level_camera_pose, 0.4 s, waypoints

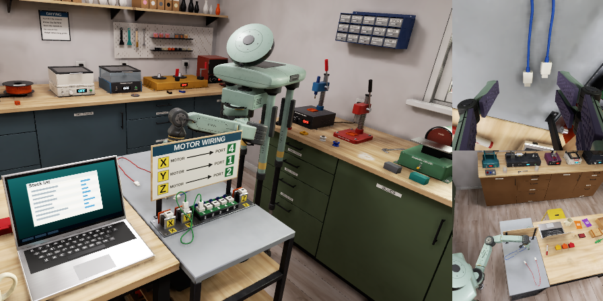R -164 626 1191, -6 98 -18, 87 -4 -50, 75. Base. Camera 704, 3 38 92, 100 -9 0
R459656548494598482587496450075 B500500500

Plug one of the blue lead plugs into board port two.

R467665547491598485585499448036
